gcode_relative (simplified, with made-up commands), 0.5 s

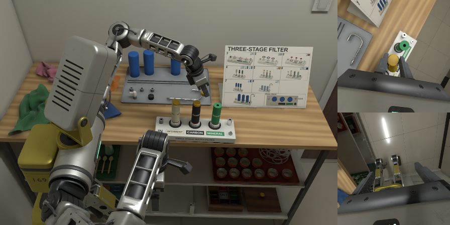R 309 -144 1112, 0 0 -100, 0 -100 0, 110. L 492 370 1068, 38 10 -92, 25 -97 0, 30. Base. Camera 343 -675 1938, 0 72 -69, 100 1 1

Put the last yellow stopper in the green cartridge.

T2 G91 G1 X39.2 Y-30.0 Z-21.4 A0.3 B-0.1 C-9.2 S20.1
